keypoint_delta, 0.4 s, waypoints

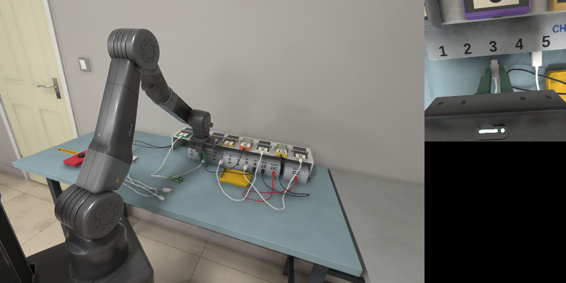R -15 467 866, 9 96 27, 95 0 -33, 15. Base. Camera 505, 2 40 92, 100 -5 0

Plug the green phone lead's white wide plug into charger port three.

R505500513507499500495499504 B500500500
